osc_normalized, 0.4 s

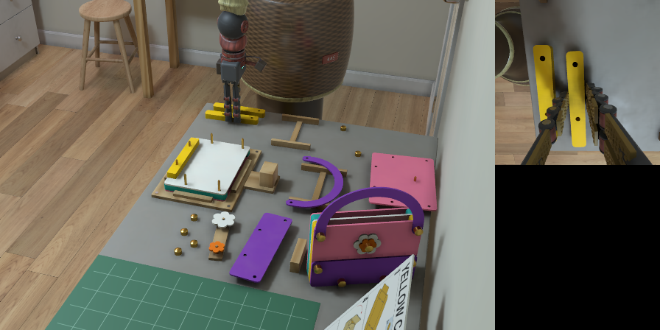R 197 -352 27, 0 1 -100, 67 -74 -1, 27. Base. Camera 1582 -1210 973, -69 45 -57, 55 84 0

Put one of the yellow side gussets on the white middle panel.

[0.013, -0.013, 0.052, 0.000, 0.000, 0.000, 0.67, 0.000, 0.000, 0.000]
